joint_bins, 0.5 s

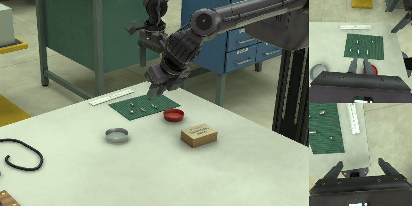R joints 115 33 -116 101 -74 18 156, 489 -151 56, 0 0 -100, 0 -100 0, 110. L joints 110 22 -128 69 -31 48 68, 626 43 77, -2 -57 -82, -100 3 0, 18. Torso joints 661. Camera 1421 1092 670, -54 -72 -43, -80 59 2

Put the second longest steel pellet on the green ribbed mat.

128 128 128 128 128 128 128 255 136 137 128 138 124 129 126 43 128
